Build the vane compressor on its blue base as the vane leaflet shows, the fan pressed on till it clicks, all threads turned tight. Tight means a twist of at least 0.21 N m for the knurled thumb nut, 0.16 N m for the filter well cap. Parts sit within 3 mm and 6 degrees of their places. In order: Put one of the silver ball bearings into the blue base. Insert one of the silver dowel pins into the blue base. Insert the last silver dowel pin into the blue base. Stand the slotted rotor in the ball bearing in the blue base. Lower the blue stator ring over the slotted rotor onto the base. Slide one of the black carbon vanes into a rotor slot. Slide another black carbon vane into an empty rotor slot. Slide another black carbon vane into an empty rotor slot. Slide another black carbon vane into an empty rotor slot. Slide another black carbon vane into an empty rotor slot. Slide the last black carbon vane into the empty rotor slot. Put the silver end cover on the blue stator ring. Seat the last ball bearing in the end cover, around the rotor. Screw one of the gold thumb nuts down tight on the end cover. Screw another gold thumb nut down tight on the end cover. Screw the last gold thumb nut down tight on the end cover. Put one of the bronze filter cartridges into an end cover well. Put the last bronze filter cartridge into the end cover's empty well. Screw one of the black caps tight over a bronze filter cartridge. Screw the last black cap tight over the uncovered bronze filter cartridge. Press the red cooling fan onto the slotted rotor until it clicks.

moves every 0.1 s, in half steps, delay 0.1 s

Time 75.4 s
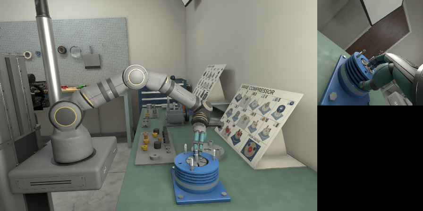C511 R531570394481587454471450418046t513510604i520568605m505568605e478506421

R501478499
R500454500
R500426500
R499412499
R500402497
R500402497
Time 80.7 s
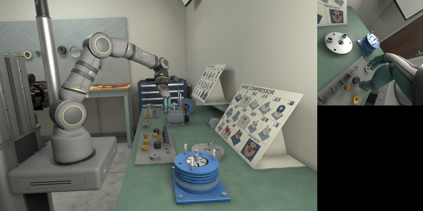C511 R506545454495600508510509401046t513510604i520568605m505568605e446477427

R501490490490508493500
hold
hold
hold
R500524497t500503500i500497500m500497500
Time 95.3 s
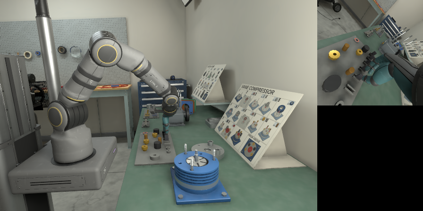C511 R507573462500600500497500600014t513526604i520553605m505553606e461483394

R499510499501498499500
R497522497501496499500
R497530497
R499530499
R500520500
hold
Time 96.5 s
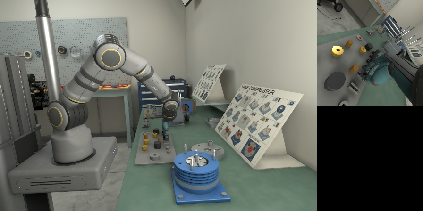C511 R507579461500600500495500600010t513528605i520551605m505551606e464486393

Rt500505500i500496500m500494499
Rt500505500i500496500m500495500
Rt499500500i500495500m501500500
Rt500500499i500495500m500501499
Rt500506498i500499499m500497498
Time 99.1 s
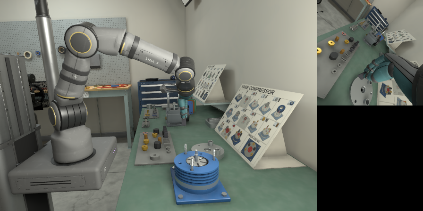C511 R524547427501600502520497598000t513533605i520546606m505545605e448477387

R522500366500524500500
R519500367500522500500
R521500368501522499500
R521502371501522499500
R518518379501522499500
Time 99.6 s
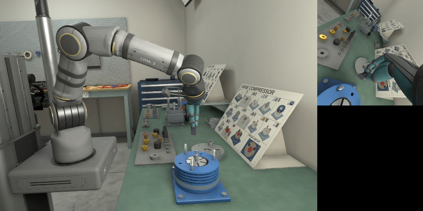C511 R529547399501600503536497593000t513533605i520546606m505545605e447479380

R516536394500520500500
R511554428
R506558459500508500500
R502544486
hold
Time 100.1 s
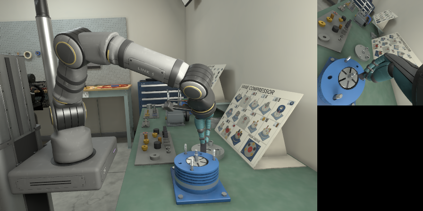C511 R532554379502600504547496588000t513533605i520546606m505545605e450484372

hold
hold
hold
R500506500499496499500
R499510499498490496500
R499516499500486494500
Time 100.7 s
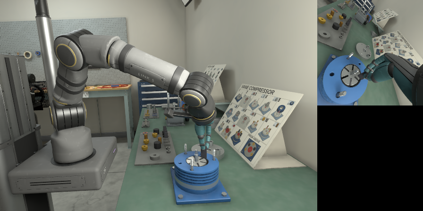C511 R532557379502600504547496588000t513533605i520546606m505545605e450485371

R499516499501486496500
R499516499
R500514500
R500514500500498500500
R500514500
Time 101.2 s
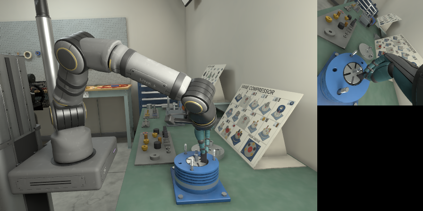C511 R532561379505600504540494592000t513533605i520546606m505545605e451487369

R500510500
hold
hold
R500500500
Rt499507498
hold
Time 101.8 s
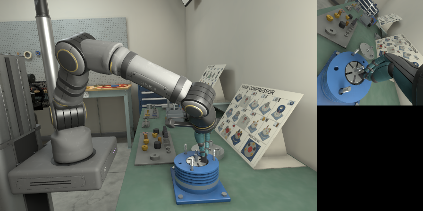C511 R532563379505600504539494592000t513533605i520546606m505545605e452488369

R500506500
R501518499502500504500
R501528499504500507500
R504532498504500507500
R503524500503500506500
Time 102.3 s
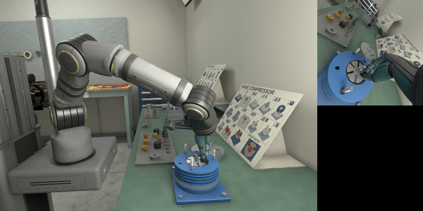C511 R532565379503600505540494592000t512533605i520546606m505545605e453489368

hold
R500504500
hold
hold
Rt500503499i500498499m500498499
R500504500t500499500i500499500m500499500
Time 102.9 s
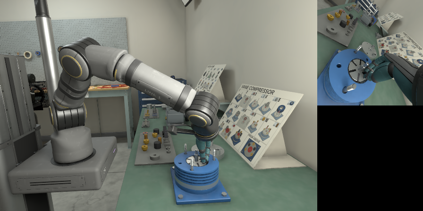C511 R532567379500600506540494592000t512533605i520546606m505545606e454491367

Ri500501500m500501500
Rt500498500i500502500m500502500
Rt500497500i500503500m500502500
Rt500496500i500503500m500503500
Rt500493500i500505500m500505500
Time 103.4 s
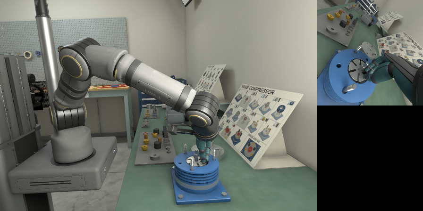C511 R532568379501600506540494592003t512532605i520548606m505547606e454491367

Rt500492500i500503499m500504499
Rt500492500
Rt500493501
Rt500494501
hold
Rt501495501
hold
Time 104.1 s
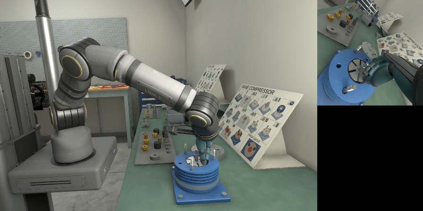C511 R532568379500600506540494592013t513526604i520552605m505552605e454491367

hold
R499476499
R497450503t500497502i500499501
R494422524500498500500t500500501
R487416551500494500500t500502500i500501500
R477436585499488501500t500503499i500501500m500501500
R470462610499484501500
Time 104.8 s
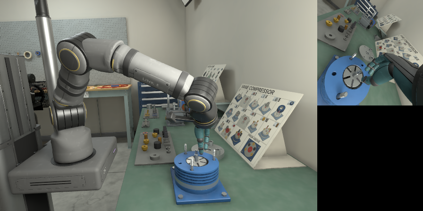C511 R531558382501600506539494592015t513524605i520552606m505552605e452487371

R466486625499482501500
R465496630497482500500
R465500630497482500500
R464500631497482500500
R465500630500482500500
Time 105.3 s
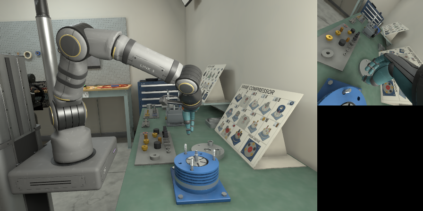C511 R524553406500600504528496596014t513526604i520553606m505553605e448479381

R465500630500482500500
R465500630499480499500
R465498630497482500500
R464498628497482500500
R464498628497482500500
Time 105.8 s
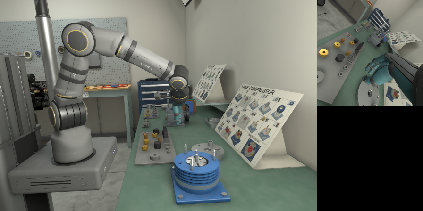C511 R518553431500600502516498599014t513526604i520553606m505553605e447475389

R464500628499482499500
R466504628499482499500
R468520618499484499500
R473542604500486500500
R479570574500490500500
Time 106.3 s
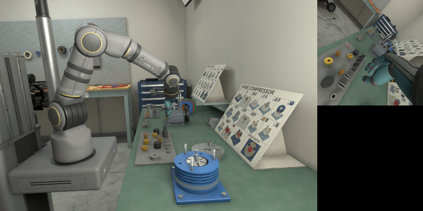C511 R510554460500600500502500600014t513526604i520553606m505553605e451476396

R487586546500492500500
R493588521
R497576509501498499500
R499550501
hold
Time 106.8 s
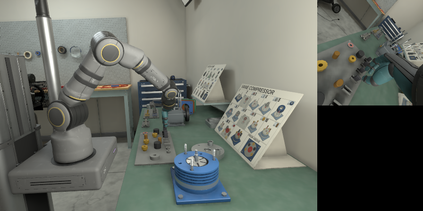C511 R507570471500600499496501600014t513526604i520553606m505553605e462483399

R500506497
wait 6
R500498497
hold
hold
hold
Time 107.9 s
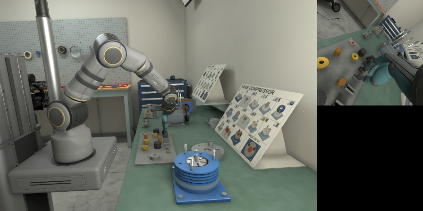C511 R506573470500600500496500600014t513526604i520553606m505553605e463484398

R500512500
R500524500500498500500
R500532500
R501530499
R501522499
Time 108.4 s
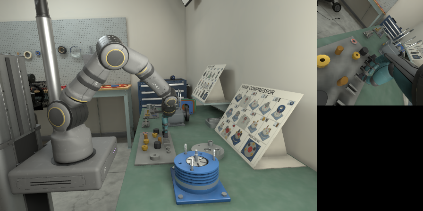C511 R506577471500600500496500600014t513526604i520553606m505553605e465485398

hold
hold
hold
Rt499502500i500496500m500498500
R499498499t499504500i500494500m500496500
Rt500504500i500494500m500496500
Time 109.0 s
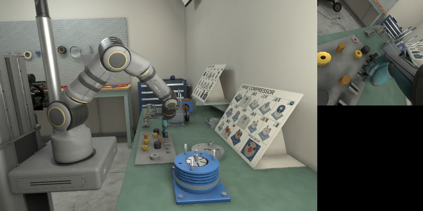C511 R507579471500600500495500600014t513526604i520553606m505553605e467487398

Rt500504500i500494499m500495500
Rt500504500i500494500m500495500
Rt500504500i500495500m500495500
Ri500499500m500495500
Rt500503499i499497498m500500499
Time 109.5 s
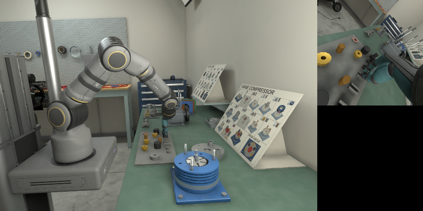C511 R506579471500600500496500600002t513531605i521545606m505546605e466487398

R501500499t501507497i499496498m500499498
hold
hold
Rt501506498i499498499
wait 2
R500476497
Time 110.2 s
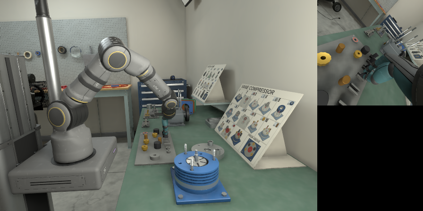C511 R506579471500600500496500600001t513530604i520543606m505544604e466487398

R503450494500498500500
R507416479500496500500
R512400459500492500500
R519402430501488501500
R527420405501484501500
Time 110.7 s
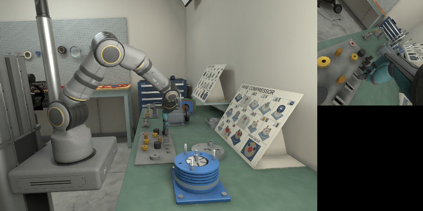C511 R507568468500600500494500600001t512530604i519542605m505545604e461482397

R534446383501480501500
R538466373501478501500
R539482366501478501500i500500499m500498499
R539492363501478501500
R539498363501478501500
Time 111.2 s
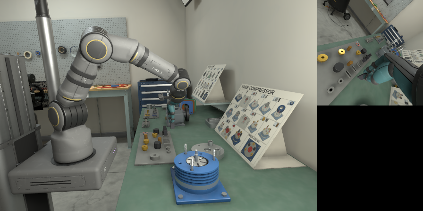C511 R513556448500600501482499598001t512530604i519542605m505545604e456481389

R539500363501478501500
R540502365501476501500
R540502365501476501500
R540502365501476501500
R538502365500478500500
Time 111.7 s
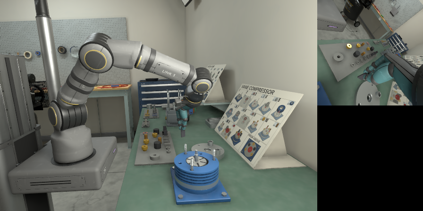C511 R522556418499600503465497594001t512530604i519542605m505545604e461488379

R538502365500478500500
R538502370500478500500
R531506392499482501500
R523510417499486501500
R513510454
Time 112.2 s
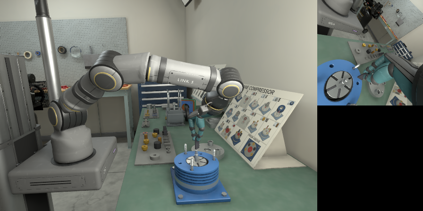C511 R530556391498600504451496587001t512530604i519542605m505545604e469501374

R507506479
hold
hold
hold
hold
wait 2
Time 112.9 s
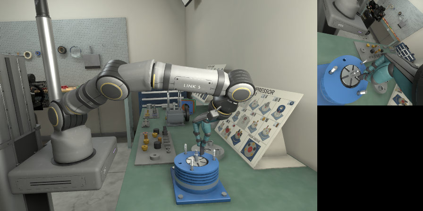C511 R531557385498600503448496585001t512530604i520542605m505545604e472506374

R501500501t502507498i501501500m500497499
hold
hold
hold
R500498500500506500500
R500498500501510501500
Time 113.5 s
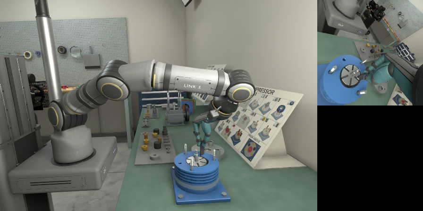C511 R532557385498600503448496585000t512530604i520542605m505545604e472506374

R497498500500516503500
R499500501500516503500
R499500499499518501500
R500498500500516500500
R500498500500512500500
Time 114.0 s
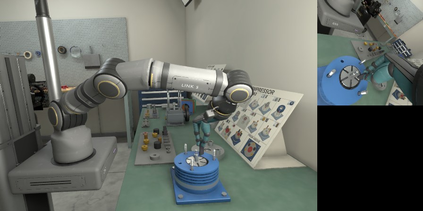C511 R531557385497600503456496590000t512531604i520542606m505545604e470504373

hold
hold
hold
hold
R499504499
